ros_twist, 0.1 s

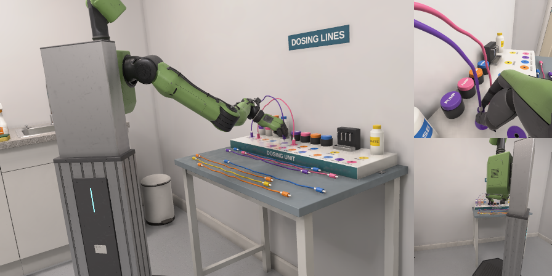R 450 -640 886, 49 -37 -79, -60 -80 0, 1, tips 14 36 124, 16 59 126, 7 45 63, -10 43 55. Base. Camera -1178 -694 1220, 95 25 -19, 23 -97 -9

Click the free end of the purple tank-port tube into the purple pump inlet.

twist: {linear: {x: 0.006, y: 0.005, z: -0.035}, angular: {x: 0.07, y: 0.06, z: 0.09}}
gripper: {position: 0.001}
thumb: {thumb_x: 0.000, thumb_y: 0.000, thumb_z: 0.000}
index: {index_x: 0.000, index_y: 0.000, index_z: 0.000}
middle: {middle_x: 0.000, middle_y: 0.000, middle_z: 0.000}
ring: {ring_x: 0.000, ring_y: 0.000, ring_z: 0.000}
cmd_vel: {linear: {x: 0.000, y: 0.000}, angular: {z: 0.00}}
